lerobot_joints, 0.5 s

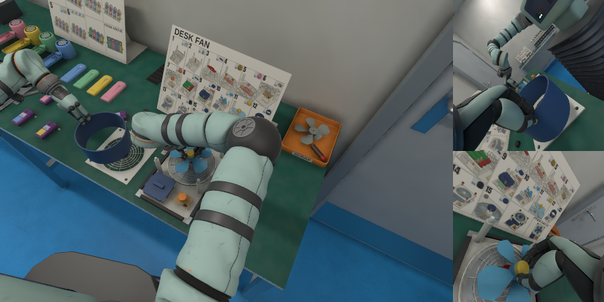R joints 103 37 -102 98 -145 108 -74, 522 -117 81, 0 1 -100, 58 -82 -1, 18, tips 11 22 104, 18 54 105, 4 51 105. L joints 62 50 -39 60 -97 113 54, 541 227 112, -8 -27 -96, 27 92 -29, 0, tips 12 -33 104, 18 -41 105, 4 -43 105. Torso joints 224. Base. Camera 127 -276 738, 54 7 -84, 19 -98 4
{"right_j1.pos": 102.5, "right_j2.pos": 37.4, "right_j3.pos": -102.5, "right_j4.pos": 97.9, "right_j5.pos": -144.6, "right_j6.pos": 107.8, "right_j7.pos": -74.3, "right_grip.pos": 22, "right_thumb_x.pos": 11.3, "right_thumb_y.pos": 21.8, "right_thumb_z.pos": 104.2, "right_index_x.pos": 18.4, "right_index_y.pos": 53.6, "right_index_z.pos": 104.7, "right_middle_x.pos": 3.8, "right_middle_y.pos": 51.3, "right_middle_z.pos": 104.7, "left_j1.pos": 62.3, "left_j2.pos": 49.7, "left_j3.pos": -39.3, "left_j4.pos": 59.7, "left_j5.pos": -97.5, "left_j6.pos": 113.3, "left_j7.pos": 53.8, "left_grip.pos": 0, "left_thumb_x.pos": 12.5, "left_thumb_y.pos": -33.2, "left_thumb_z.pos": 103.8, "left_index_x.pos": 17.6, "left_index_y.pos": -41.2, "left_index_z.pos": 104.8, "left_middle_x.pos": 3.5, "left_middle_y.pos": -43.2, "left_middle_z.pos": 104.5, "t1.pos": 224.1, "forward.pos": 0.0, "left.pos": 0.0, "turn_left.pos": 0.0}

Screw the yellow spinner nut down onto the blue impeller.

{"right_j1.pos": 99.9, "right_j2.pos": 25.5, "right_j3.pos": -99.3, "right_j4.pos": 65.3, "right_j5.pos": -127.7, "right_j6.pos": 131.9, "right_j7.pos": -54.7, "right_grip.pos": 4, "right_thumb_x.pos": 14.3, "right_thumb_y.pos": 36.0, "right_thumb_z.pos": 100.3, "right_index_x.pos": 17.4, "right_index_y.pos": 45.7, "right_index_z.pos": 102.1, "right_middle_x.pos": 3.9, "right_middle_y.pos": 46.7, "right_middle_z.pos": 102.9, "left_j1.pos": 62.3, "left_j2.pos": 49.7, "left_j3.pos": -39.3, "left_j4.pos": 59.7, "left_j5.pos": -97.4, "left_j6.pos": 113.4, "left_j7.pos": 53.7, "left_grip.pos": 0, "left_thumb_x.pos": 19.1, "left_thumb_y.pos": -70.2, "left_thumb_z.pos": 79.8, "left_index_x.pos": 13.7, "left_index_y.pos": -8.2, "left_index_z.pos": 78.9, "left_middle_x.pos": 5.0, "left_middle_y.pos": -26.7, "left_middle_z.pos": 93.1, "t1.pos": 224.3, "forward.pos": 0.1, "left.pos": 0.0, "turn_left.pos": 0.0}
